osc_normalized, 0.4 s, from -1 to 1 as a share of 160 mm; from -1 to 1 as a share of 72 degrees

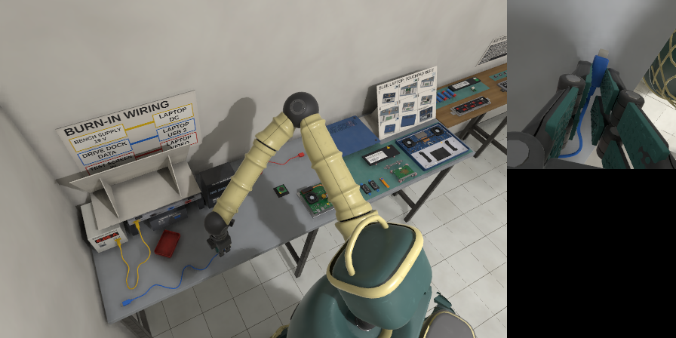R 566 -111 56, -2 -6 -100, -95 32 0, 12. Base. Camera 175 324 1325, 32 -53 -79, -83 -55 3

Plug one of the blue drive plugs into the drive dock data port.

[0.432, 0.069, 0.043, -0.006, -0.006, 0.432, 1.00, 0.000, 0.000, 0.000]
